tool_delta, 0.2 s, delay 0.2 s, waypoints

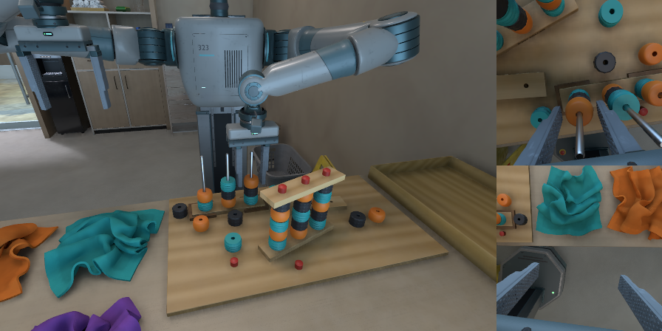R -413 183 628, 0 100 0, -99 0 -11, 128. L 14 398 631, 0 100 0, -97 0 -23, 56. Base. Camera 495, 1 48 87, 100 -2 0

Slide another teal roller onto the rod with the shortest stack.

R500500500500500500500 L469481507500500531500 B499500500
